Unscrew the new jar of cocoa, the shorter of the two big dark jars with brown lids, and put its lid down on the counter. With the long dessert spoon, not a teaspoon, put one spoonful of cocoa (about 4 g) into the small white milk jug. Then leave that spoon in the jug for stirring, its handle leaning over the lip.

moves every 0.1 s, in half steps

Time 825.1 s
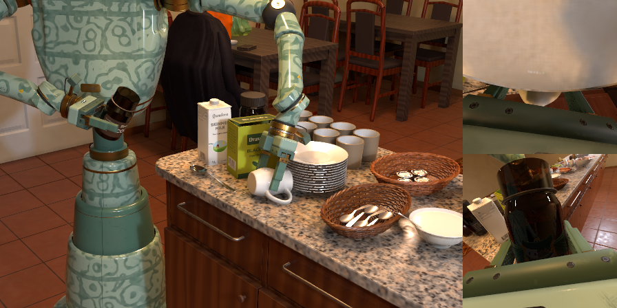C521 R431623613594524477476501403073e313585639 L523654590473592473539485409076e533557660

hold
L499498501500500500495
hold
L499500501500500500495
hold
L497498500
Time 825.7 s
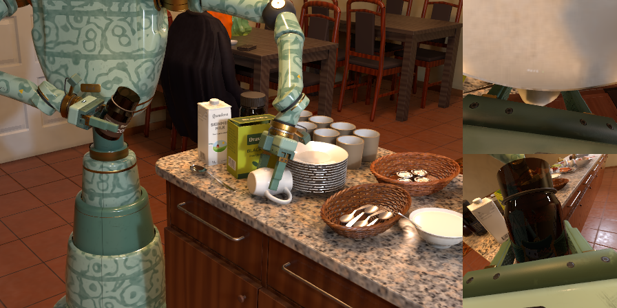C521 R431623613594523477476501403073e313585639 L523653590473592473539485409074e533557660

L492496497
L485490495
L479480492
L481474493502500496500
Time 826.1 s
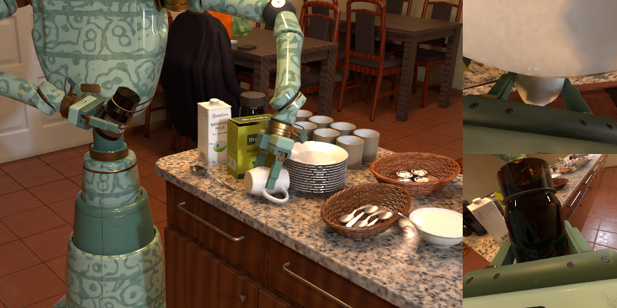C521 R431623613594524477476501403073e313585639 L521652589473593474539485409074e533556660

L483470493506500489500
L489476494513502478500
L495482491518502466500
L502488490521502457500
